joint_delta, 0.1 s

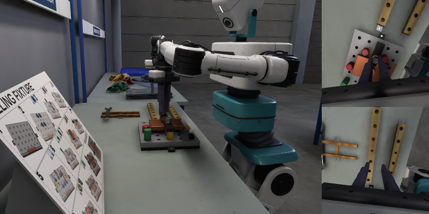R joints 97 71 -79 124 -78 103 -32, 352 -304 128, 0 0 -100, -100 7 0, 39. L joints 95 4 -83 96 -84 96 -152, 367 -54 103, 0 0 -100, -90 -43 0, 16. Torso joints 332. Base. Camera 575 950 372, -18 -95 -25, -98 19 2

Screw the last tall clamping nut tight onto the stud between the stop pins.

L497499503500497504395510 B500500500
